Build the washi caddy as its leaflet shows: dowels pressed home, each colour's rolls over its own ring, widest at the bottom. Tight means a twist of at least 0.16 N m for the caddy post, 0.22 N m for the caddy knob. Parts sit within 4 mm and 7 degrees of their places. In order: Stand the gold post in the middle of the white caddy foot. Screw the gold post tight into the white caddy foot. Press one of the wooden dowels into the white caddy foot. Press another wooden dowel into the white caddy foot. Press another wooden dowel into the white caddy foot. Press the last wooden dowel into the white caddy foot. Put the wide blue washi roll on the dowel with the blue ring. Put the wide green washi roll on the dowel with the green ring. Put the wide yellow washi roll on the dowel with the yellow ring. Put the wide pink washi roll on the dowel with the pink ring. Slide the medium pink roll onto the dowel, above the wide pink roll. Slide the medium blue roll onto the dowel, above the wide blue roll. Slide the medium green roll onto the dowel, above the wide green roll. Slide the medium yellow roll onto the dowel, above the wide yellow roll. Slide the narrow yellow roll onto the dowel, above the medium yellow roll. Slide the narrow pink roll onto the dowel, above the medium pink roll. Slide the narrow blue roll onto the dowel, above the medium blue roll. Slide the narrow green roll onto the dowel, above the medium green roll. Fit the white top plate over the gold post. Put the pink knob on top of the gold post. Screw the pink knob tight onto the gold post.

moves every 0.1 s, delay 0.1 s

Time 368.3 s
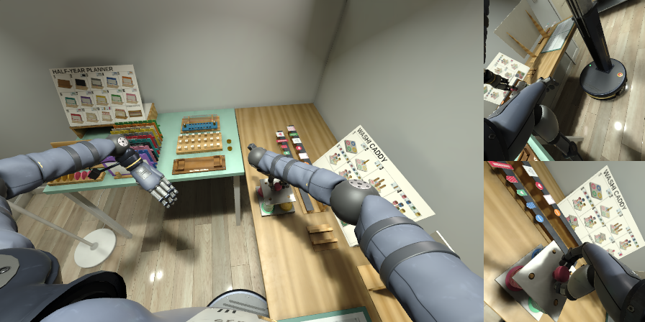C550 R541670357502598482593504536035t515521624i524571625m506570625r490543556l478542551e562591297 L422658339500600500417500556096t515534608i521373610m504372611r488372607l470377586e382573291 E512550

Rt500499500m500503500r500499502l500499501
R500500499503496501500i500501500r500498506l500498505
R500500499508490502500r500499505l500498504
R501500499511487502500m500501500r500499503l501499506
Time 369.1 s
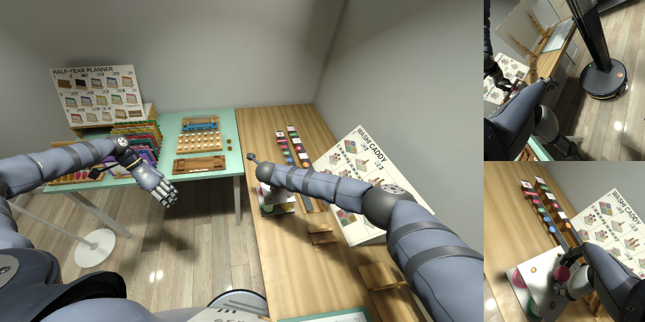C550 R541670357500600499574501567038t514520624i524573625m506573625r490541563l479539558e579592294 L422658339500600500417500556096t515534608i521373610m504372611r488372607l470377586e382573291 E512550

R500500499500449500500r500500502l500500501e539481493
R500500499500448500500r500500502
R500499500500448501500e528478495
R500500500500451501500r500499501
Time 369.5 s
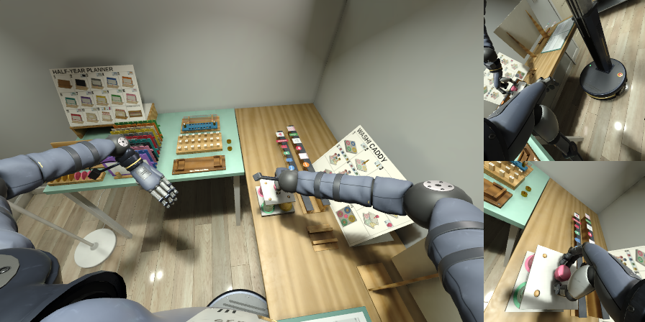C550 R541670357500600499507501600038t514520624i524573625m506573625r490541565l479539560e595584291 L422659339500600500417500556096t515534608i521373610m504372611r488372607l470377586e382573291 E512550

R500500500500455501500r500499501e506469508
R500500500500461501500
R500498502500475501500
R501497503501487500500
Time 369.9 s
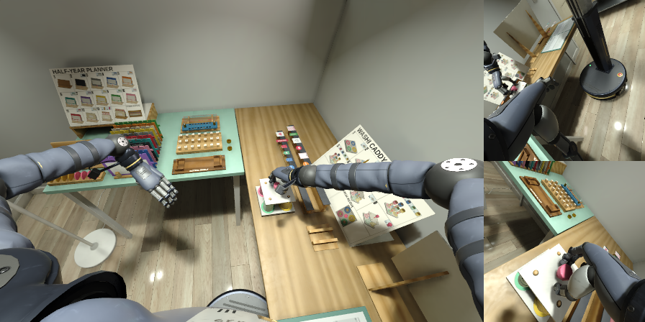C550 R540670356500600499445501583038t514520624i524573625m506573625r490540566l479539560e597568296 L422658339500600500417500556096t515534608i521373610m504372611r488372607l470377586e382573291 E512550

R500499501500492500500
R500500500500493500500
R501498503501494500500
R500498503501494501500
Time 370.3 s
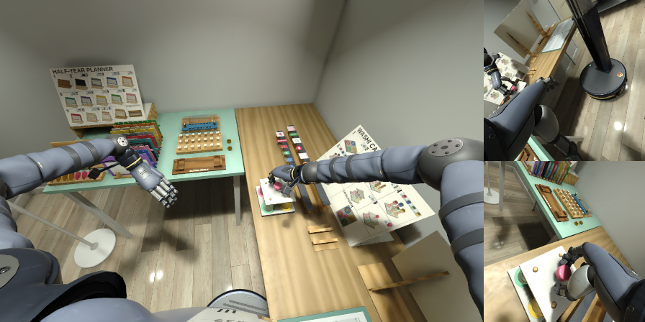C550 R541670357500600500436500577038t514520624i524573625m506573625r490540566l479539560e591562300 L422658339500600500417500556096t515534608i521373610m504372611r488372607l470377586e382573291 E512550

R500499501500493500500e485489506
R500500499499492500500e495498502 Le500500499
R500500499499492500500
R502502498499492499500e503505498
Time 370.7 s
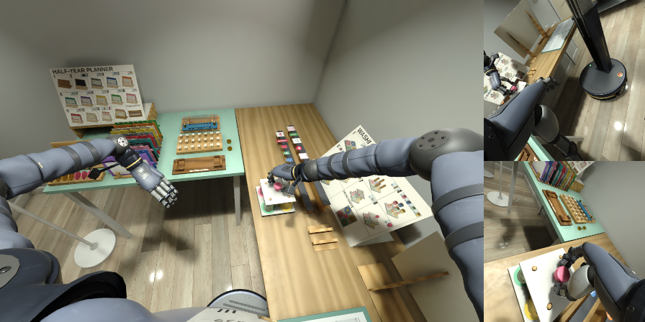C550 R541670357499600500428500569038t514520624i524573625m506573625r490540566l479539560e588560301 L422659339500600500417500556096t515534608i521373610m504372611r488372607l470377586e383574291 E512550

R502501499500493499500
R501500500500493500500
R500500500500493501500
R499500500500491500500
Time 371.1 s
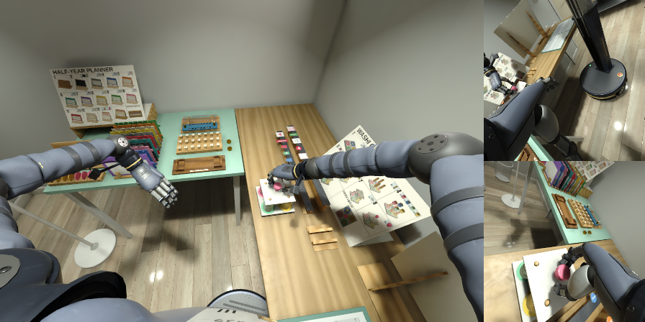C550 R541670357500600500421500562038t514520624i524573625m506573625r490540566l479539560e588562301 L422659339500600500417500556096t515534608i521373610m504372611r488372607l470377586e382574291 E512550

R498499500500476500500e498513499
R498499500500459501500t501503500i500498500m500498500e496528496
R502501500500456500500t501505499e489537496
R502501500500459500500t500502500e477537497
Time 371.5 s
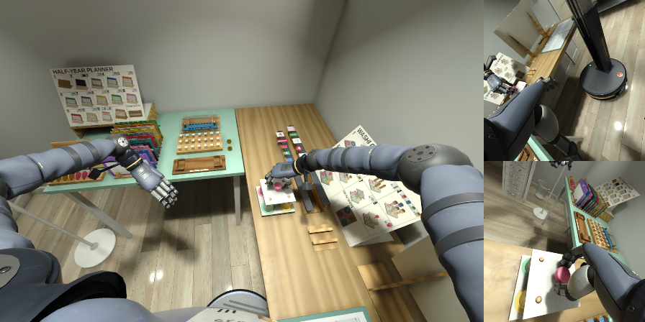C550 R540670357499600500401499515035t515522624i524572625m506572625r490540566l479539560e585572300 L422658339500600500417500556096t515534608i521373610m504372611r488372607l470377586e382574291 E512550

R502501499500467500500t500506499i500498500m500498499r500500499l500500499
R500500498499482500500t501512498i499495499m500495499r500500497l500500497
R499499499t500499500i500501500m500500501r499500500l500499500
R500499499500499500500m500501501r500500501
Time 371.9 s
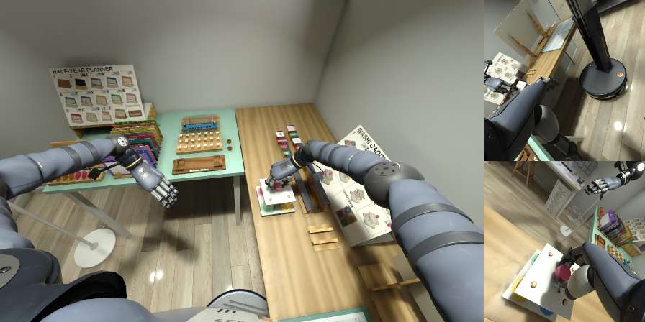C550 R541670356500600499401500484029t515525624i523569625m506570625r490540564l478539558e577580300 L422658339500600500417500556096t515534608i521373610m504372611r488372607l470377586e383573290 E512550

Rt500502500i500499500m500499500
Rt501512498i499494499m500495498r500501498l501501499
Rt502519495i499491498m500491497r500500497l501501497
Rt502519495i499492498m500491497
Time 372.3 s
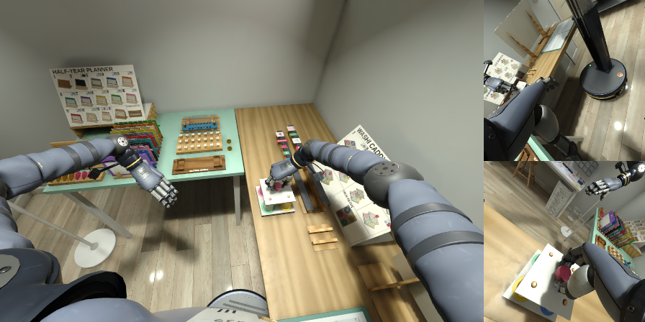C550 R541670356500600500401500483028t515526624i523568625m506570625r490540564l479539558e577580300 L422658339500600500417500556096t515534608i521373610m504372611r488372607l470377586e382573291 E512550

R499500500i499492498m500491497r500500497l501500497
Rr500500497
Rt501518495l500500498
Rr500500497l500500498
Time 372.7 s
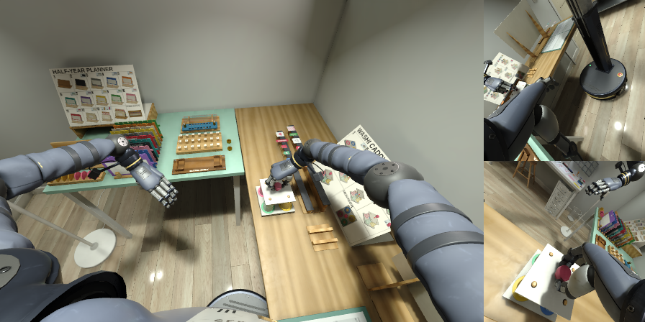C550 R541670356500600500401500483027t515527624i523568625m506569625r490540561l479539555e577580300 L422658339500600500417500556096t515534608i521373610m504372611r488372607l470377586e382573291 E512550

hold
R500500500500505500500r500501497l500501498e510501498
R500501500500519500500e530494493
R499501500500532500500
R499500500500540500500r500501499l500501499
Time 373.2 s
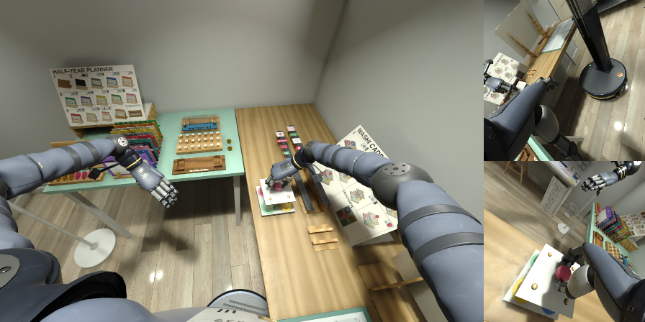C550 R541670356500600499400500502027t515527624i523568624m507569625r490541558l479540553e587577298 L422659339500600500417500556096t515534608i521373610m504372611r488372607l470377586e383574291 E512550

R499501500500546500500
R499501500500541500500
R499501500500528500500r499501499l500501499
R499501500500518500500
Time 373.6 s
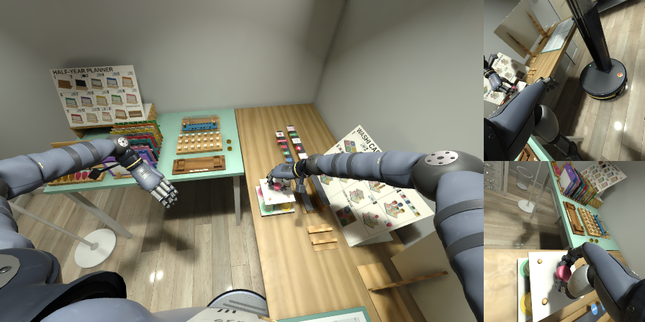C550 R540670356500600499416500555027t514527624i523568624m506569625r490542557l478541552e593568298 L422659339500600500417500556096t515534608i521373610m504372611r488372607l470377586e382574291 E512550

R499501500501514500500
R500501501500514500500
R499500501500514500500
R499500501501514500500e494494503
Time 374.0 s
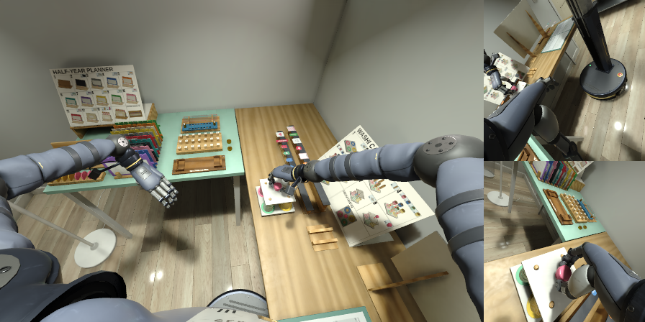C550 R540670356499600499433500574027t514527624i523567624m506569625r490542556l478542551e590561300 L422659339500600500417500556096t515534608i521373610m504372611r488372607l470377586e382574291 E512550

R499500502500523500500e498499501
R499501502500538500500t504519495i499493499r500501499e501508499
R499501501500547499500e506523495
R499501501499550499500e510541489
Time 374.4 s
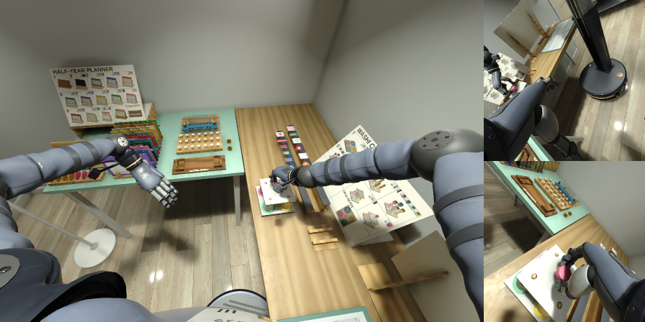C550 R540670357499600500465499594027t514526624i523567624m506569625r490542556l478542551e588561301 L422658339500600500417500556096t515534608i521373610m504372611r488372607l470377586e382574291 E512550

R500501501499550499500e500545490
R500501501500551500500e485542494
R500502501500551500500
R500501501500551499500
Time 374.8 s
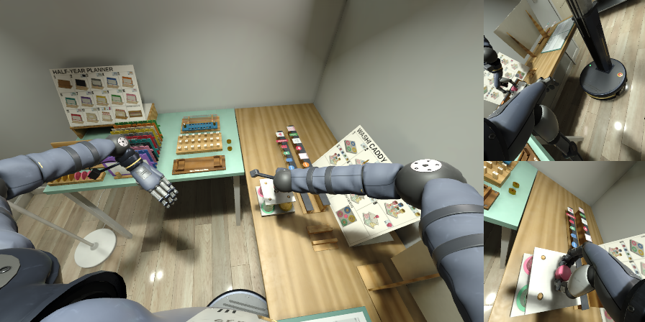C550 R540670357499600500539500592027t515527624i524568625m506569625r490543556l478542551e588578297 L422659339500600500417500556096t515534608i521373610m504372611r488372607l470377586e382574291 E512550

R500501501499551499500
R500502501499551500500
R500501501500548500500
R500501501500542500500e454518495
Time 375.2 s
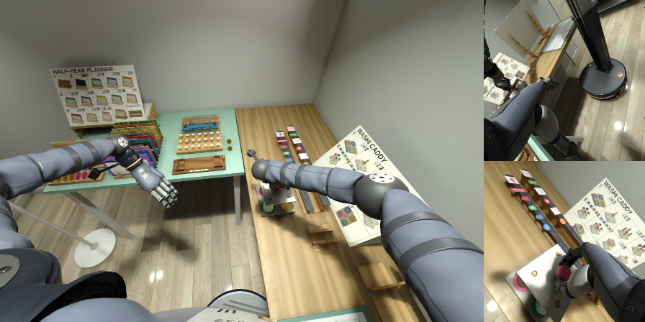C550 R540670357500600499592501540026t516527624i524568625m506569625r490543556l478542551e571588298 L422659339500600500417500556096t515534608i521373610m504372611r488372607l470377586e383574291 E512550

R501502501500537500500
R501502499500526500500
hold
hold
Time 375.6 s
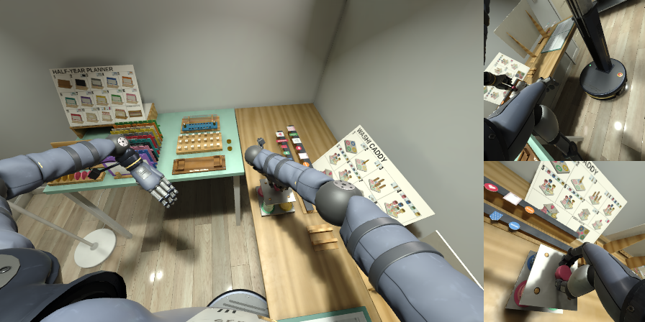C550 R540670357500600500599500487026t516527624i524568625m506569625r490543556l478542551e553592297 L422658339500600500417500556096t515534608i521373610m504372611r488372607l470377586e383573291 E512550

R501501499500500500500
Rt501517495i499491498
hold
R500502500
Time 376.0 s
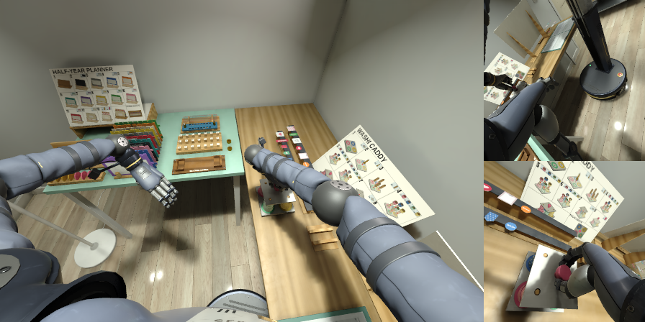C550 R540670357500600500599500486026t516527624i524568625m506569625r490543556l478542551e552591296 L422658339500600500417500556096t515534608i521373610m504372611r488372607l470377586e382573291 E512550

Re496505497
Re497508495
Re498509495
Rt500513496i499494498m499493498
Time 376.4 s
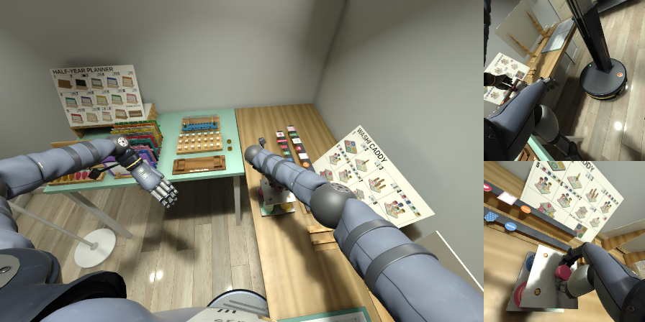C550 R540670357500600500599500485026t516527624i524568625m506569625r490543556l478542551e551593296 L422659339500600500417500556096t515534608i521373610m504372611r488372607l470377586e383574291 E512550

Rt500505499i500498500m500498500e498506497
Rt500499500i500501500m500501500
Rt500498500i500502500m501502500
Rt500497500i500503500m500503500
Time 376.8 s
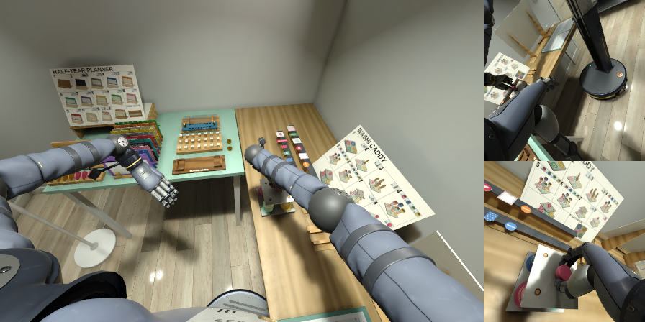C550 R540670357500600500599500485029t516526624i524569625m506570625r490543556l478542551e551595294 L422659339500600500417500556096t515534608i521373610m504372611r488372607l470377586e382574291 E512550

Rt500497500i500503500m500503500
Rm500502500
R500499500t500498500m500499500r500499504l501498502
Rt499498500m500499500r500499503l500499503
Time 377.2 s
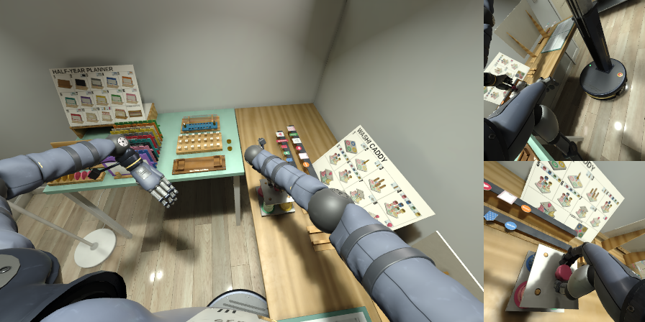C550 R540671357500600500599500486035t516523624i524572625m506573625r490543556l478542551e551595294 L422658339500600500417500556096t515534608i521373610m504372611r488372607l470377586e382574291 E512550

Rr500498507l501498506
R501500500500498500500i499500500r500499504l500499503
R501500501500485500500l501498504
R501499501500471500500m500501500r500500502l501499503
